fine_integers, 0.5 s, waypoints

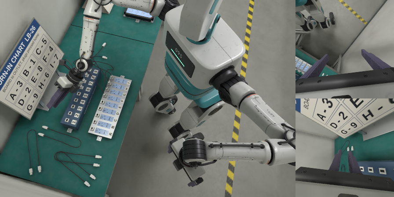R 711 -169 141, 81 12 -57, -52 -27 -81, 25. L 363 376 259, 0 0 -100, 0 100 0, 128. Base. Camera 561 436 1183, -23 -36 -91, -87 50 2
71066,-16948,14106,-18965,13436,-8787,2490,36284,37611,25929,1,31412,0,12800,0,0,0

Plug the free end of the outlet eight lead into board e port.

67709,-29508,10075,-17284,19817,-9140,2490,36288,37611,25934,0,31415,1,12800,-1,-1,3
